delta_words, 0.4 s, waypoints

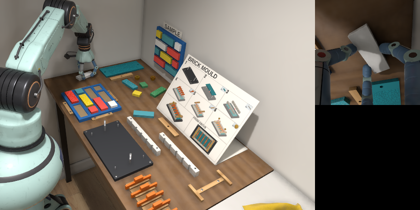R -311 820 1372, 0 100 -1, 21 1 98, 44, tips 0 -29 146, 27 16 146, -26 14 146. Base. Camera 844, 5 58 81, 100 -9 0

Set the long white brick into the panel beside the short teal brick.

R right 11 up 41 near 26 ccw 1 close 15t500503499i495496499m504500499 B500500500
